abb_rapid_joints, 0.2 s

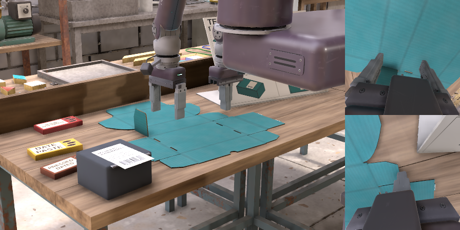R joints -1 75 16 58 -2 31 3, 544 -183 30, 0 -2 -100, -1 -100 2, 0. L joints -17 67 24 56 0 34 -65, 524 44 62, -1 1 -100, -99 -13 1, 85. Torso joints 861. Base. Camera -585 819 493, 77 -55 -31, -58 -81 0
T_ROB_R: MoveAbsJ [-1.2,75.1,15.7,57.9,-1.8,31.4,3.3], vmax, fine, tool0;
T_ROB_R: g_MoveTo 0.0;
T_ROB_L: MoveAbsJ [-17.4,66.6,23.7,55.6,-0.4,34.4,-64.7], vmax, fine, tool0;
T_ROB_L: g_MoveTo 85.1;
Set_torso [861.0];
Set_base [0.0,0.0,0.0];

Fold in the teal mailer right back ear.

T_ROB_R: MoveAbsJ [-0.7,78.6,15.1,55.3,-3.5,31.0,3.9], vmax, fine, tool0;
T_ROB_L: MoveAbsJ [-17.4,72.6,22.7,51.5,0.5,33.5,-72.6], vmax, fine, tool0;
